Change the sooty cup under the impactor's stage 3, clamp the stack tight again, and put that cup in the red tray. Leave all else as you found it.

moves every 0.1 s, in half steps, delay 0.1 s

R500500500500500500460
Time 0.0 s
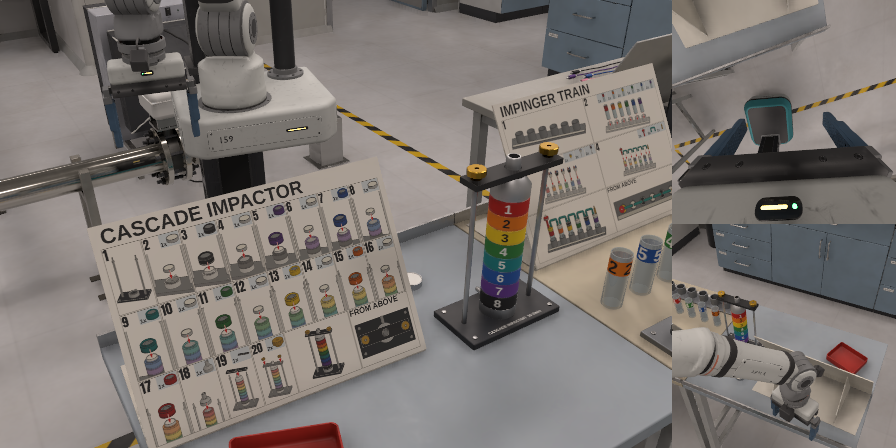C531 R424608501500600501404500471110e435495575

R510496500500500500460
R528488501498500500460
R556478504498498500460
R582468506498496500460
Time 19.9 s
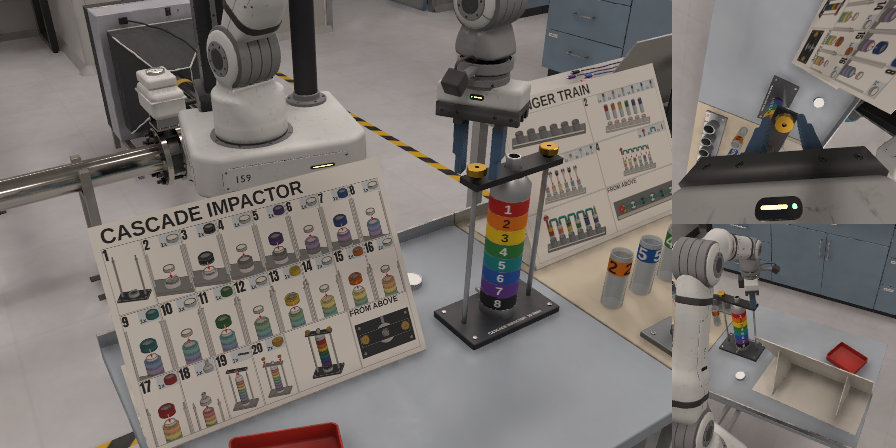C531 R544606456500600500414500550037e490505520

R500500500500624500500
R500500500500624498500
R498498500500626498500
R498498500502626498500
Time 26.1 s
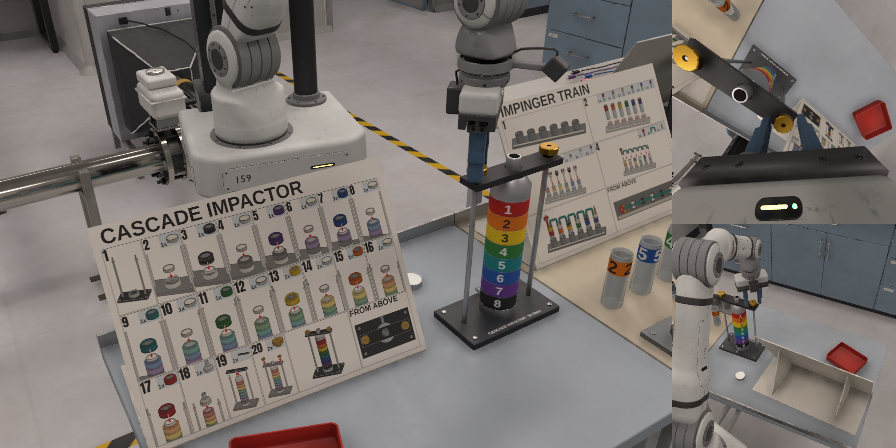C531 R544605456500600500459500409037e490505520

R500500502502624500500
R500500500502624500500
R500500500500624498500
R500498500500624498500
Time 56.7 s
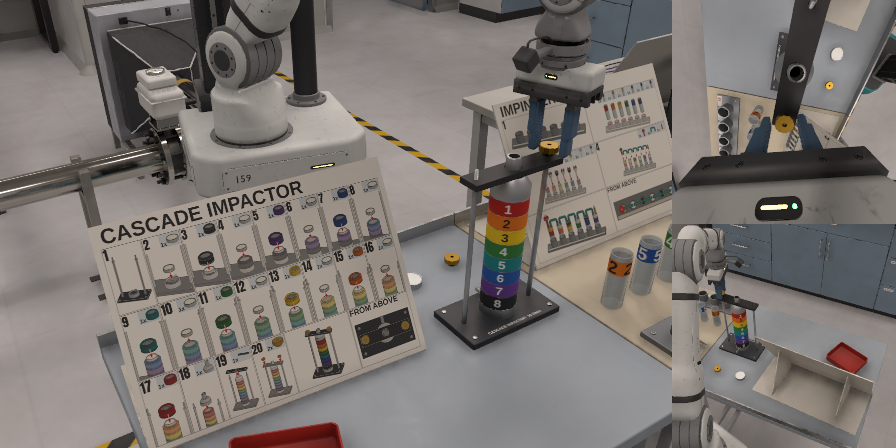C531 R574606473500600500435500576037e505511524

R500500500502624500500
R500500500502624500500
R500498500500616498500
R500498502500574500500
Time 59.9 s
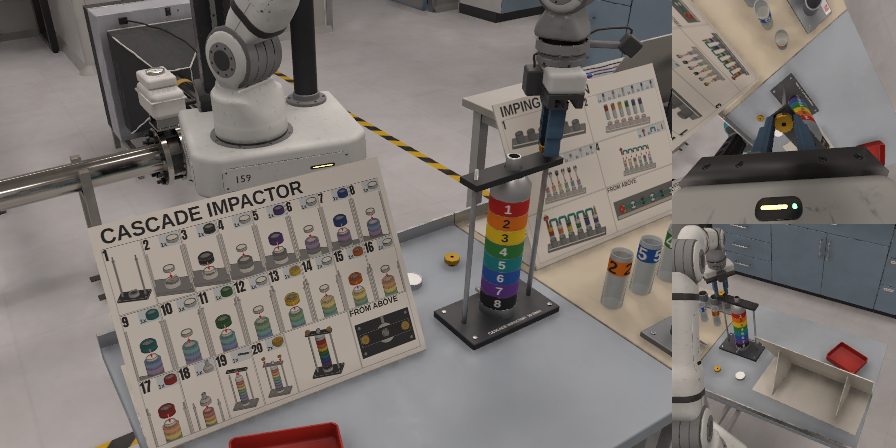C531 R574605473500600501504501400027e504511524

R502494500498376500500
R502492500498376498500
R502492500498374498500
R502492500498374500500
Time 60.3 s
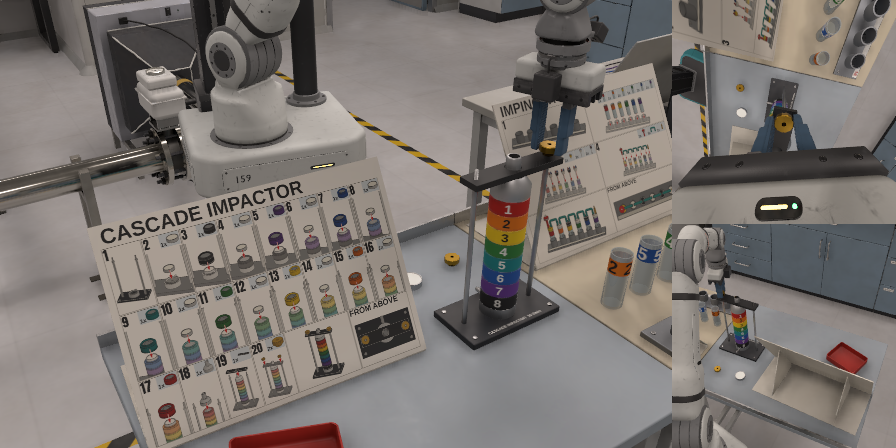C531 R574605473500600501581501441027e505511524

R502492500498376500500
R502494500498376498500
R500494500498376498500
R500494500498384500500
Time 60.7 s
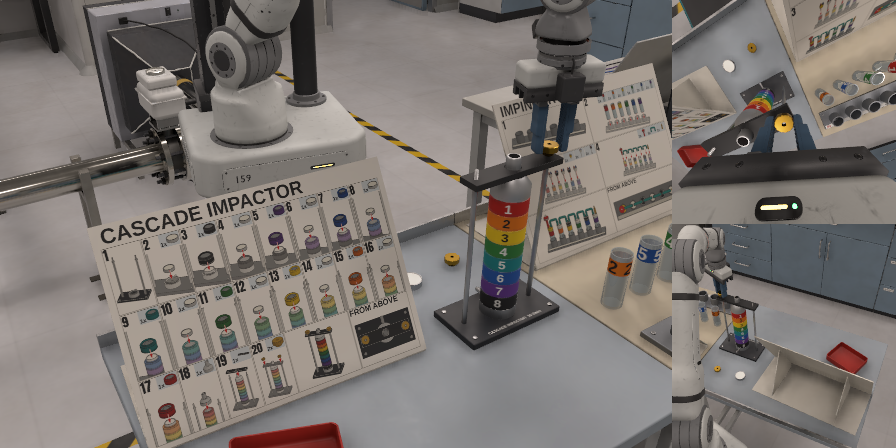C531 R574605473499600500596500526027e505511524

R500494500498426500500
R500494500500470500500
hold
hold
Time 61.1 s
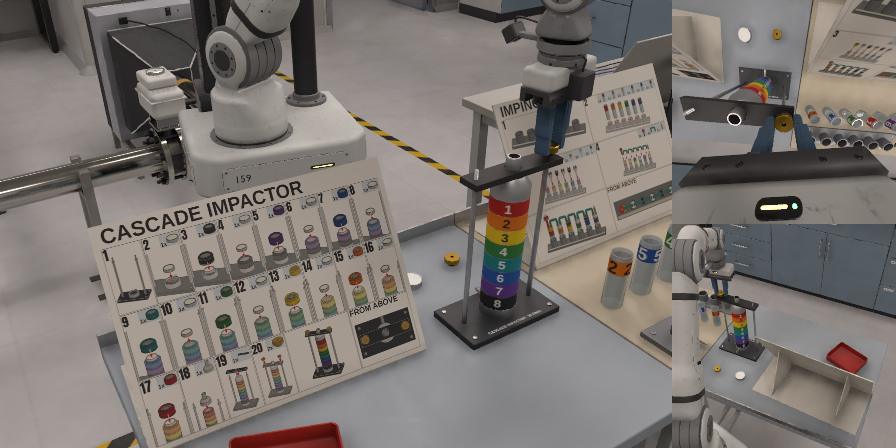C531 R574605473499600500576500565027e505511524

R500494500500502500510
R500494500500510498500
R500494500500550498500
R498498502500596500500
R500504502502620500500
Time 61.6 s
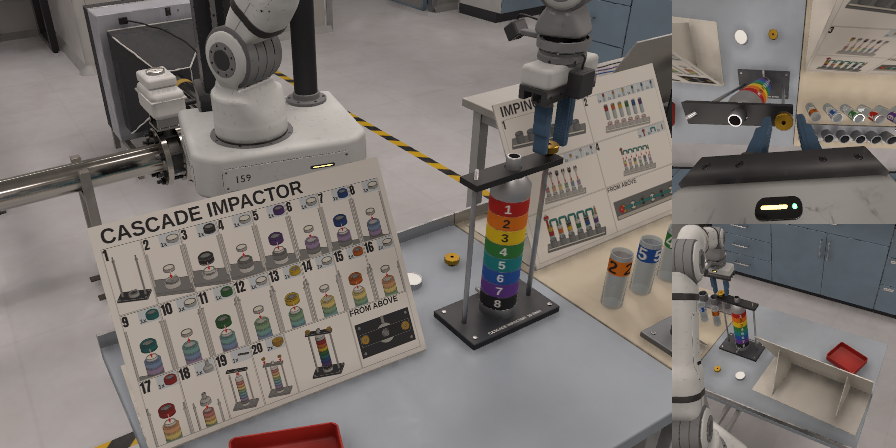C531 R574604473500600500579500561035e504510525

R500504502502624500500
R500504500502624500500
R500504500500624500500
R500502500500624500500
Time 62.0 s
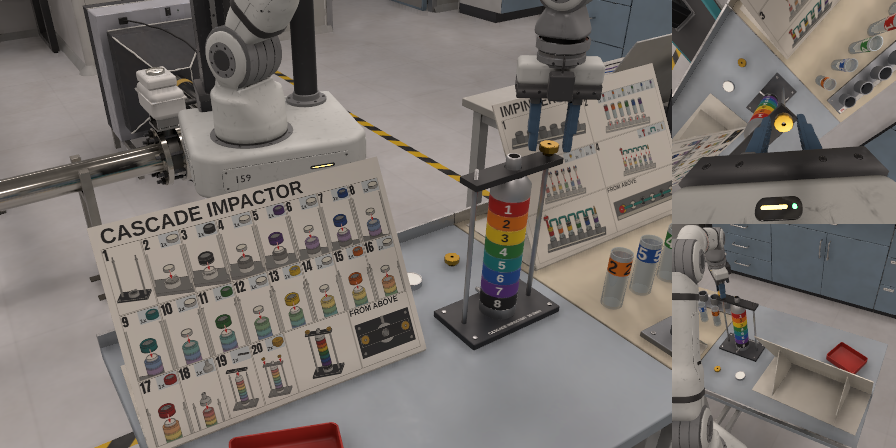C531 R574605473500600500598500481037e504511524

R498500500502624500500
R498500500502624500500
R500500500502624500500
R502500502500624500500
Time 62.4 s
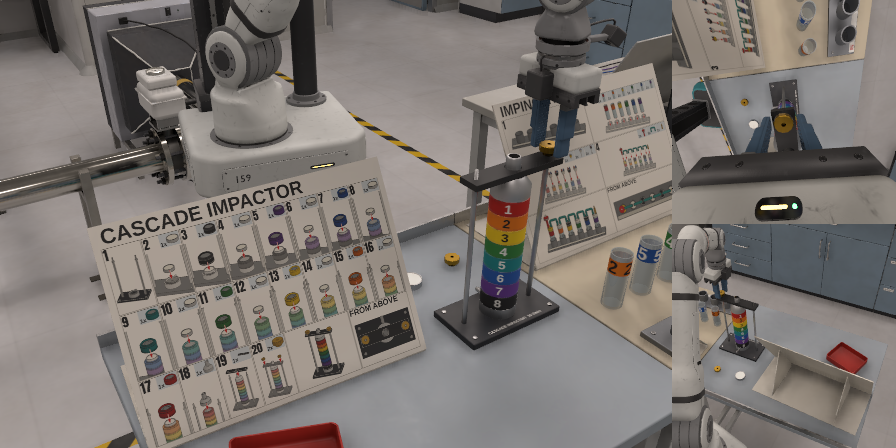C531 R574605473500600500546500411037e505511524

R500498502500624500500
R500498500500624498500
R500500500502624498500
R500500500502624498500
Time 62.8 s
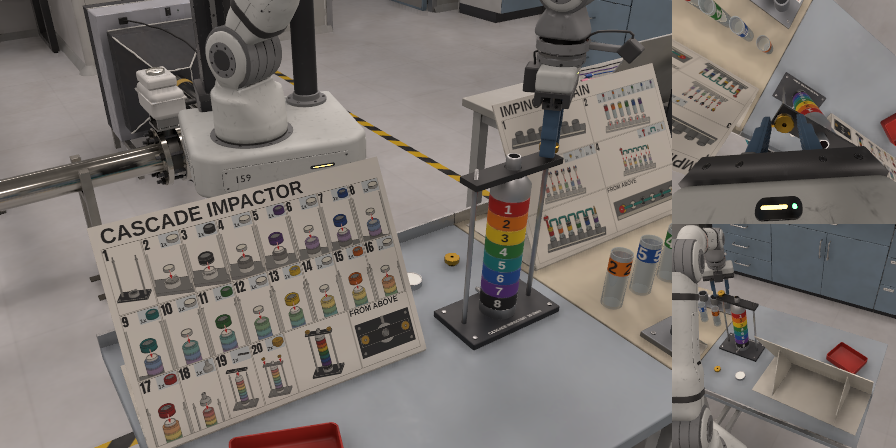C531 R574605473500600500450500413037e504511525

R500500500502626500500
R498498500500626500500
R500500500500624500500
R500500500500624498500
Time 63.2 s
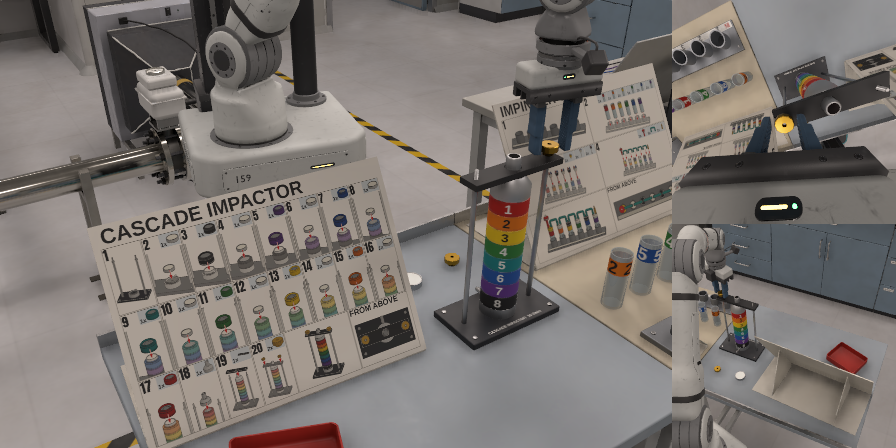C531 R574605473500600500401500486037e504511525

R500500500502624498500
R500498500502624498500
R500498500502624500500
R500500502502624500500
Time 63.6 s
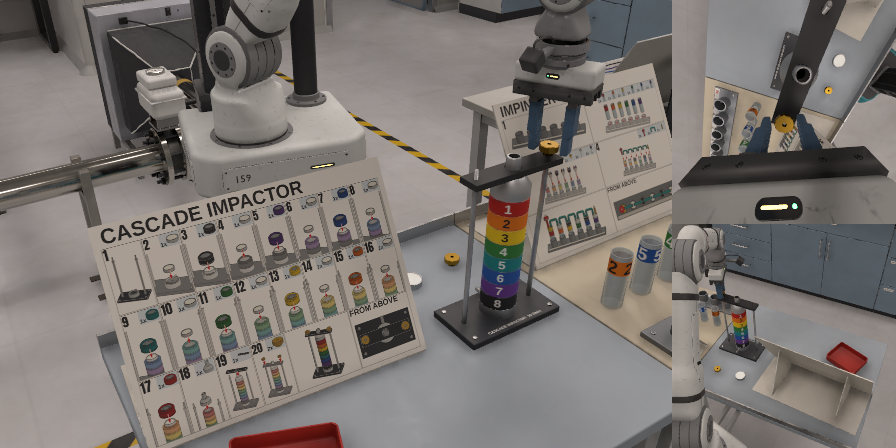C531 R574605473500600500427500568037e504511524

R500500500500624500500
R500500500500624500500
R500500500500616500500
R500500500500574500500
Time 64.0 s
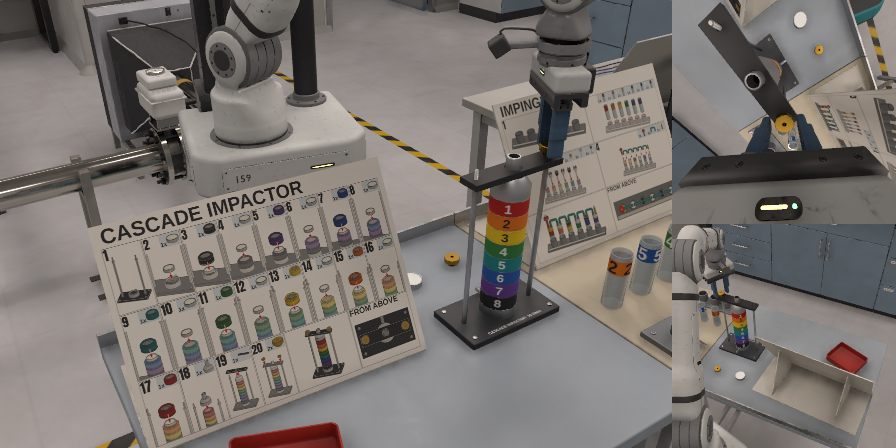C531 R574605473500600500508500600037e505511524

R500500500500530500500
hold
hold
R500498500500498500463
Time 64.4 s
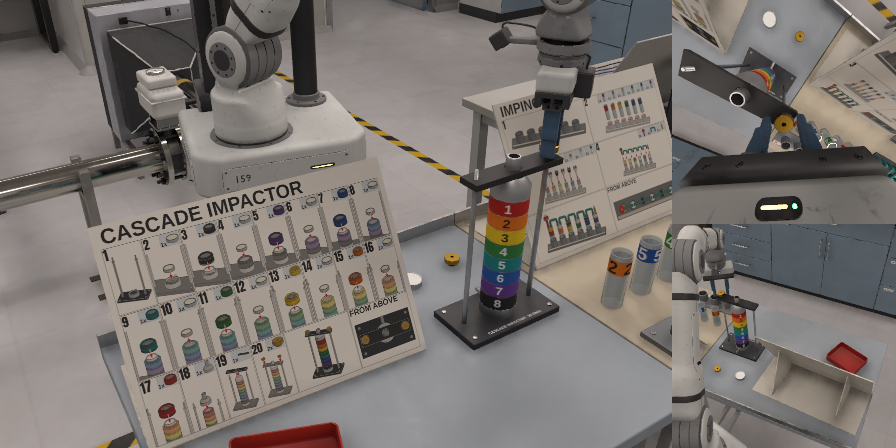C531 R574606473499600500541500591037e505511524

hold
hold
hold
hold
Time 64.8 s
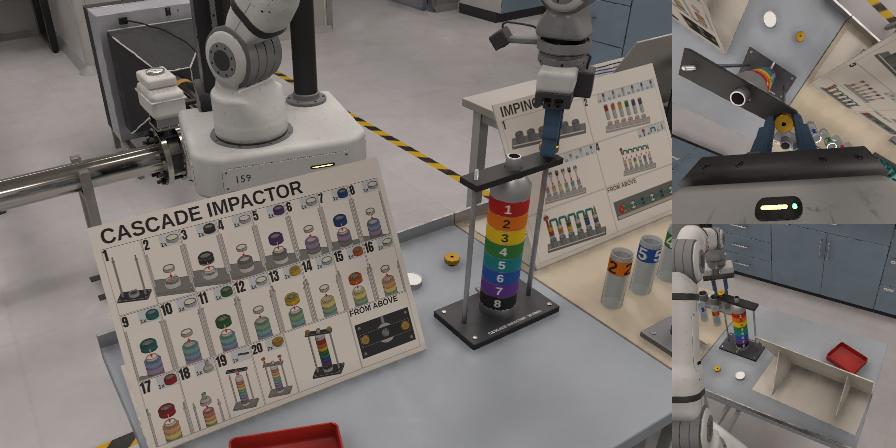C531 R574605473499600500540500592027e505511524

hold
R498500500500492500500
R498498500500450500500
R498498500500406500500
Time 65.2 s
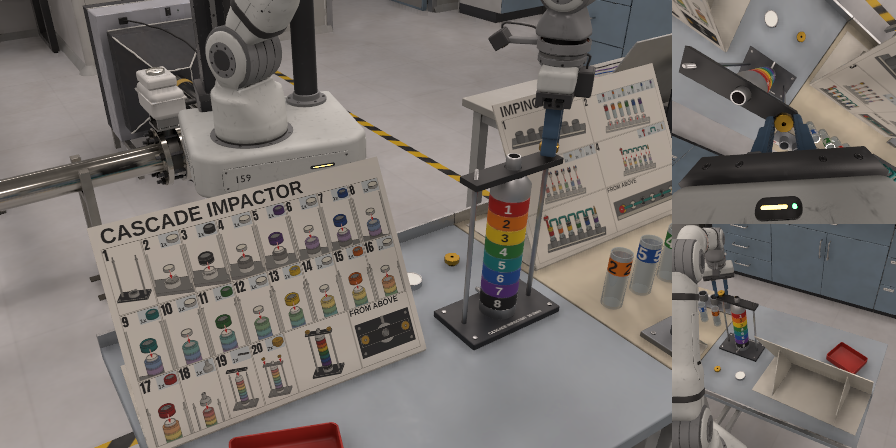C531 R574605473500600500535500594027e505511524

R498496500498382500500
R498496500498376500500
R498494500498374500500
R498492500498374500500
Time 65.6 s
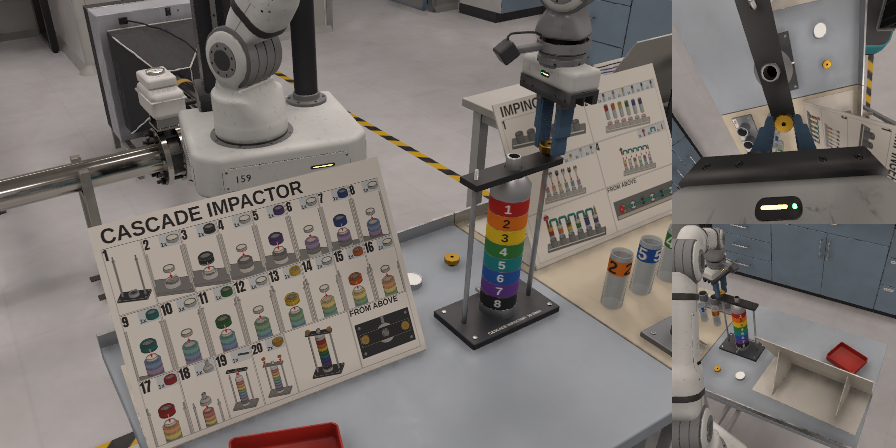C531 R574605473500600500453500588027e504511525

R498492498498376500500
R500492498498376500500
R500492498498376500500
R500492498496376499500
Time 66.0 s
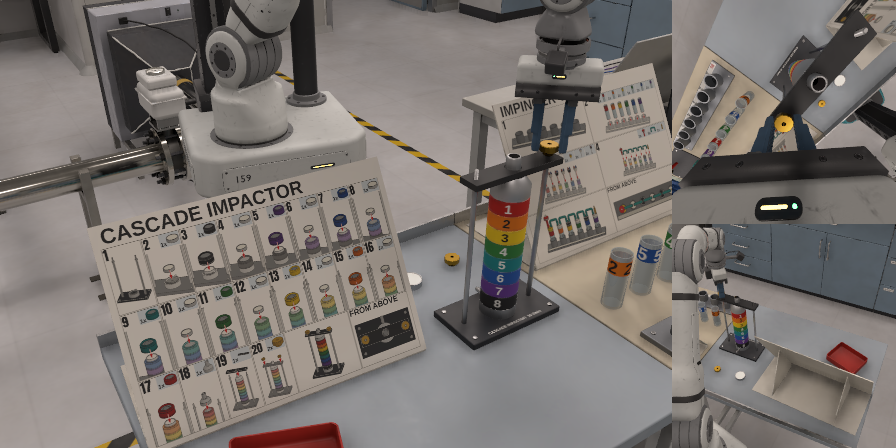C531 R574605473500600501404499529027e505511524

R500492498496376499500
R500492498498374500500
R502492498498374500500
R502492498498376498500
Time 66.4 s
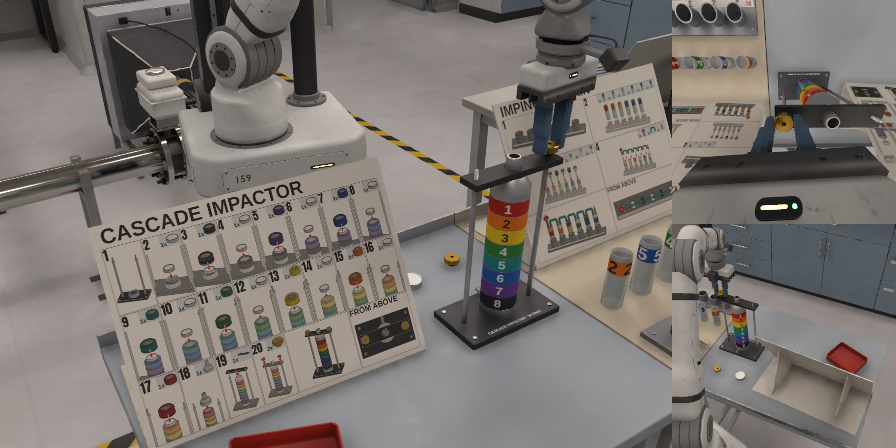C531 R574605473499600500418500443027e504511525

R502492498498376498500
R502492498498376500500
R502492498498376500500
R502492500498376498500
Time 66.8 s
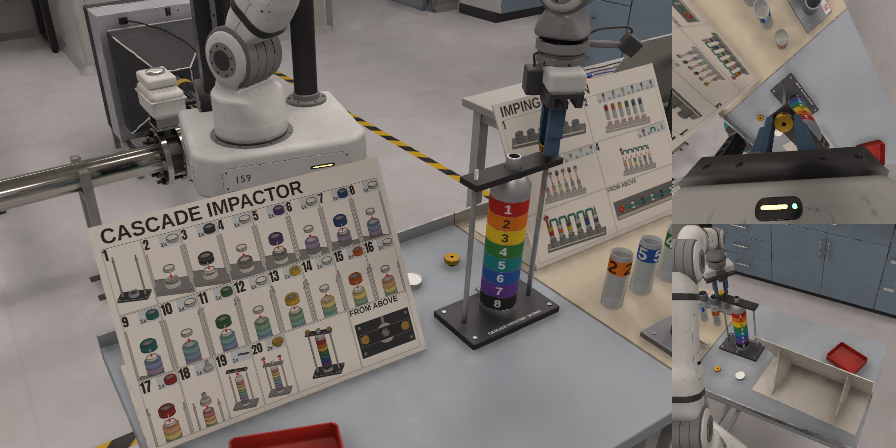C531 R573605473499600501493501400027e504511524

R502492500498374498500
R502492500498374500500
R502492500498376500500
R502492502498376498500
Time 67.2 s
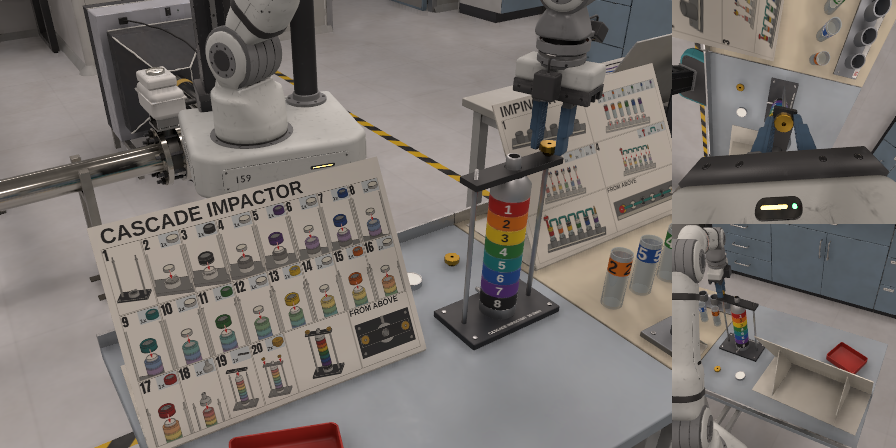C531 R574605473499600501581501441027e505511524

R502492502498376498500
R502492502498376500500
R502492502498376500500
R500492502498382500500
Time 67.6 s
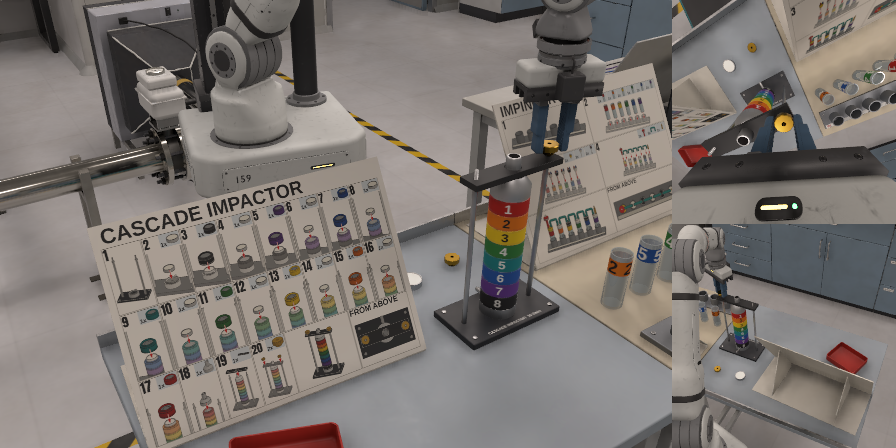C531 R574605473499600500599501515027e505511524

R500494502500424500500
hold
R500494502500496500500
hold
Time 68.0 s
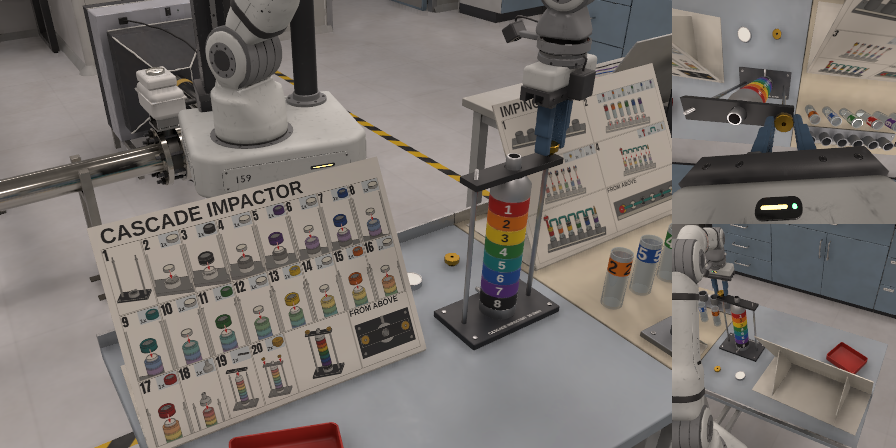C531 R574605473499600500576500565027e505511525

R500494502500500500510
hold
R500494502500508498500
R498500500500550500500
R498504500502596500500
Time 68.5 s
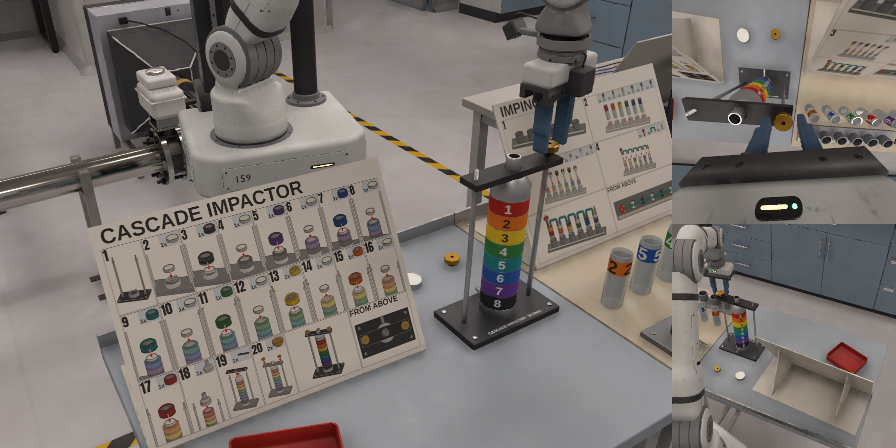C531 R574604473500600500577500564037e504510525

R500504500502620500500
R500502500500624500500
R500502500500624500500
R500502502502624498500
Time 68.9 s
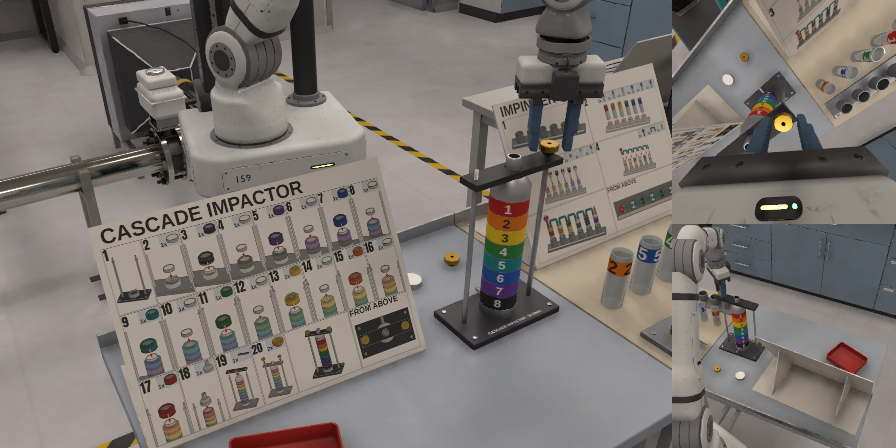C531 R574605473500600500600500492037e505511524

R500502500502624498500
R498500500500624500500
R500500500500624500500
R500500502502624500500
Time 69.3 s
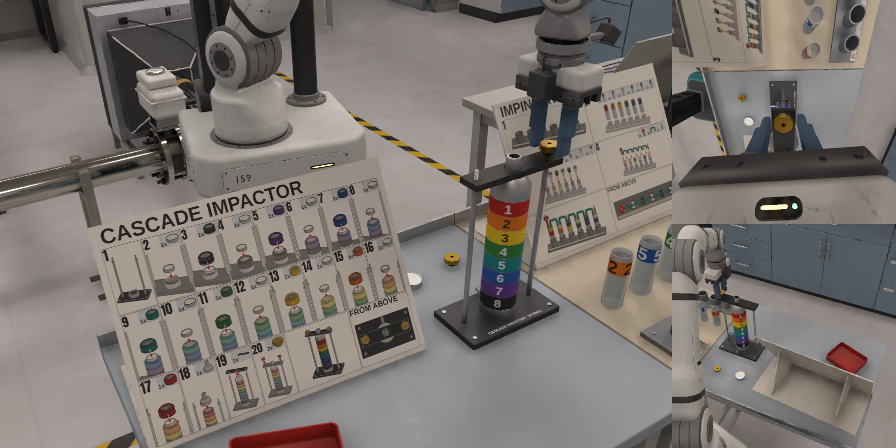C531 R574605473500600500546500411037e504511524

R500500500502624500500
R500500500502624500500
R500498500500624498500
R500498500500624498500
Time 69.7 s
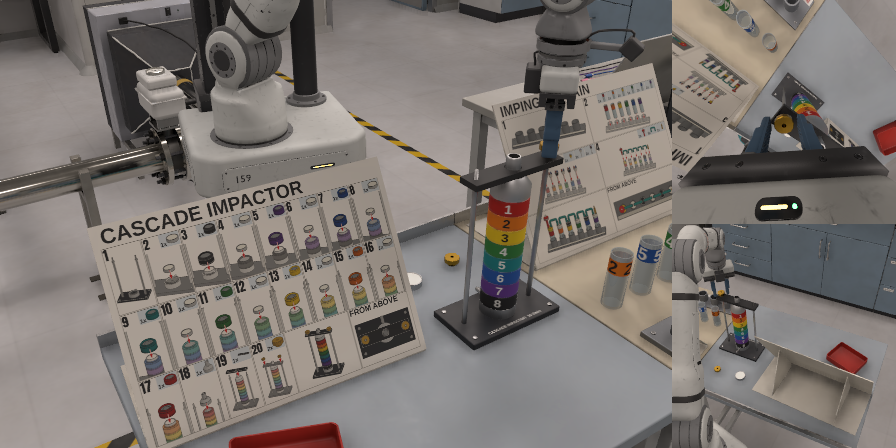C531 R574605473500600500460500408037e505511524

R498500500502624500500
R500500500502624500500
R500500500500626500500
R500498500500626498500
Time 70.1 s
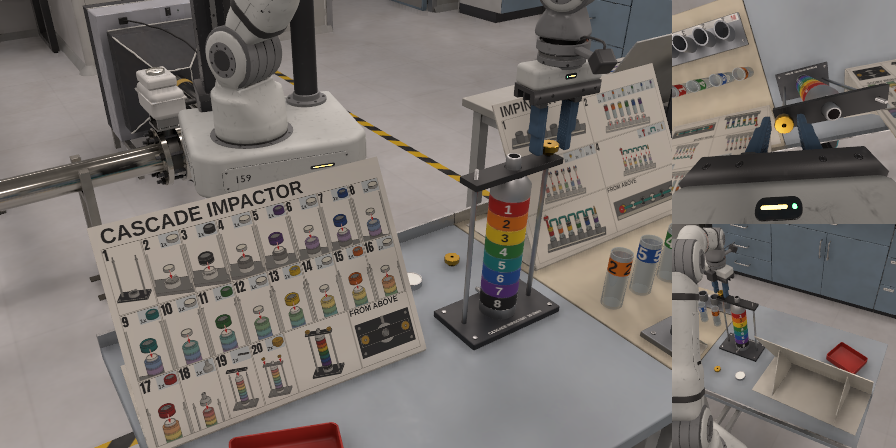C531 R574605473500600500403500474037e504511524

R500500502502624498500
R500500500502624500500
R500500500502624500500
R500500500500624500500
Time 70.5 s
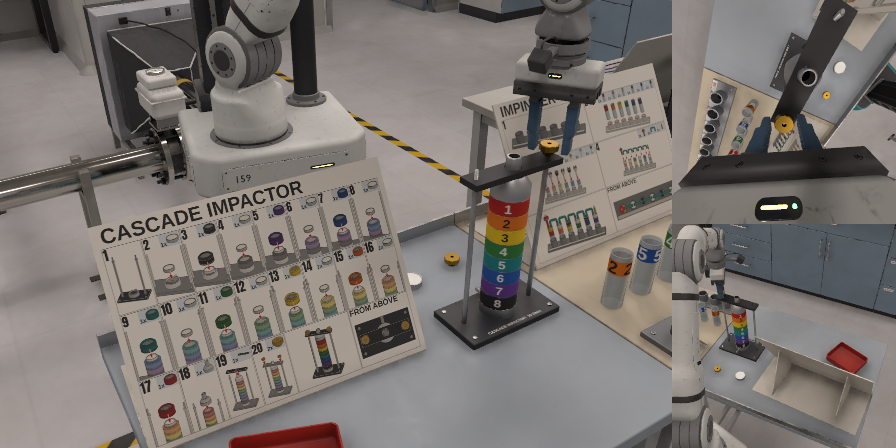C531 R574605473500600500420500560037e505511524

R498498500500624500500
R500498500500624498500
R500500500500624498500
R500500500500616500500
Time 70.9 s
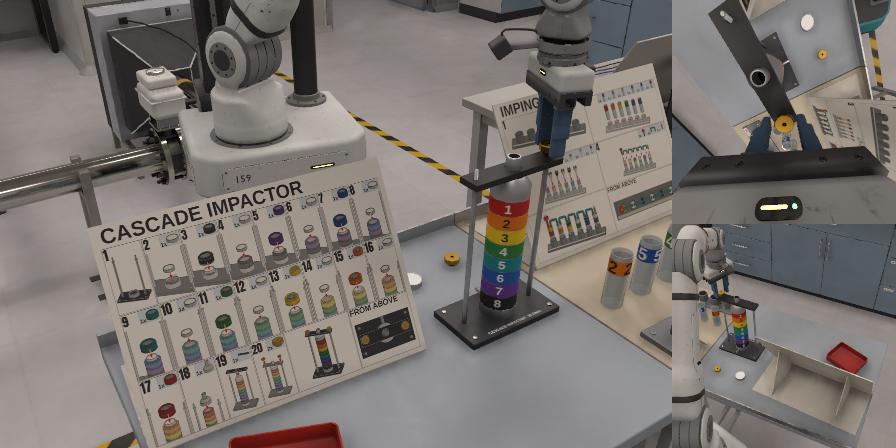C531 R574605473500600500485500599037e504511525

R500500500500574500500
R500500502500530500500
hold
R500498500
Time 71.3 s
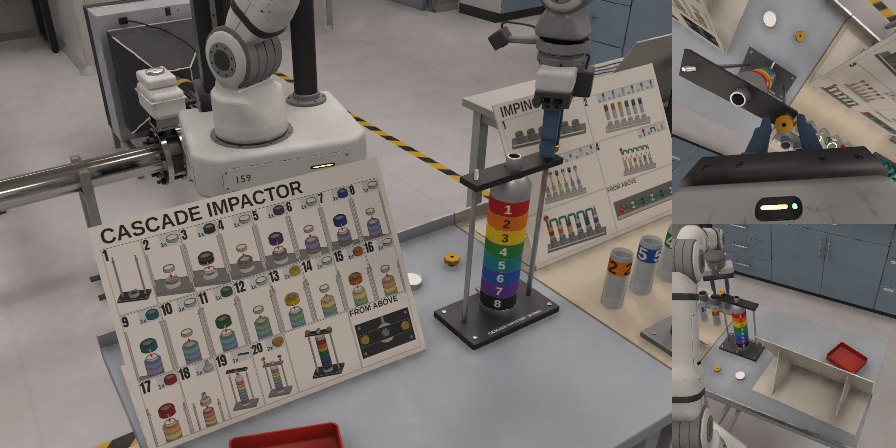C531 R574605473500600500541500591037e504511525

R500500500500498500463
R500500500
hold
hold
hold
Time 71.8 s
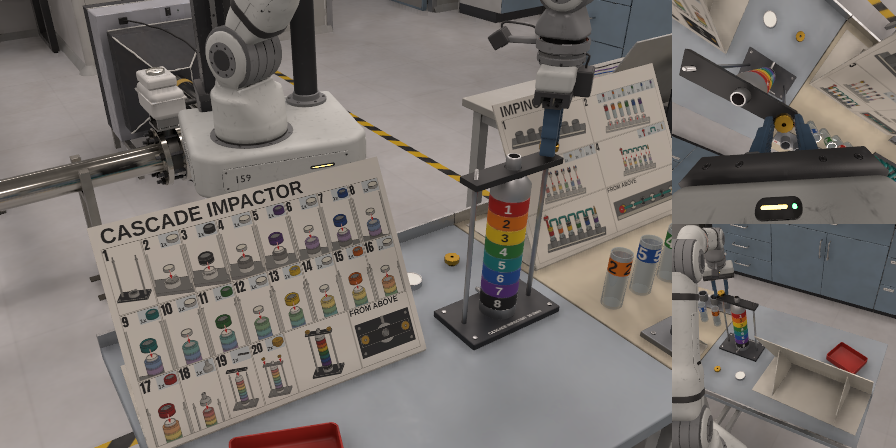C531 R574605473500600500540500592028e504511525

hold
R500500500500492500500
R500498500500450500500
R500498500500406500500
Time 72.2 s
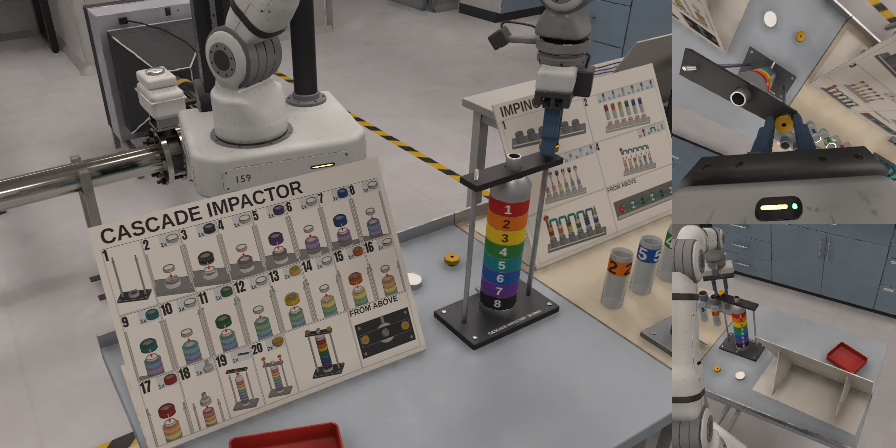C531 R574605473500600500538500592027e504511525

R500496500500382500500
R500494500498376500500
R500494500498374500500
R500492500498376500500
